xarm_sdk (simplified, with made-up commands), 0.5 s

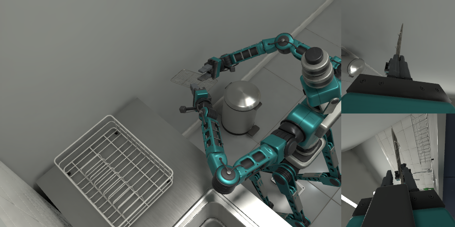R 546 150 124, -3 93 36, -19 35 -92, 34. L 506 246 160, 83 -47 -31, 18 -30 94, 5. Camera -149 927 1462, 41 -33 -85, -71 -70 -7
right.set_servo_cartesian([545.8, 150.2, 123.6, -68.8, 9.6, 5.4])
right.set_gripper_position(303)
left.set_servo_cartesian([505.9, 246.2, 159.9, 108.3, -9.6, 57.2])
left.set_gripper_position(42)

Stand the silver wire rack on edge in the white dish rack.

right.set_servo_cartesian([546.0, 132.8, 116.5, -68.7, 9.6, 5.4])
right.set_gripper_position(306)
left.set_servo_cartesian([505.6, 250.2, 162.5, 108.9, -9.8, 57.6])
left.set_gripper_position(0)
